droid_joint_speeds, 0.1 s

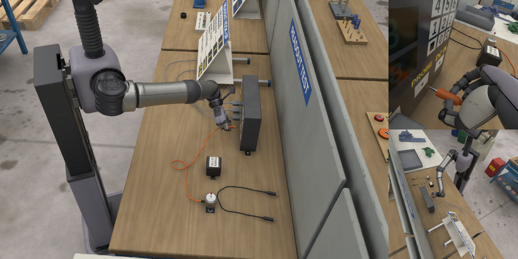R joints 79 -1 55 55 71 94 12, 551 -77 45, 48 -24 -84, -44 -90 1, 3, tips 15 27 90, 15 47 91, 5 38 52, -9 36 47. Torso joints 844. Base. Camera 49 -1067 1135, 22 67 -71, 95 -32 0

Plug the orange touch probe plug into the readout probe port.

[0.04, 0.06, 0.06, -0.03, 0.05, -0.06, -0.15, 1.00, 0.000, 0.000, 0.000, 0.000, 0.000, 0.000, 0.000, 0.000, 0.000, 0.000, 0.000, 0.000, 0.000, 0.000, 0.000, 0.00]
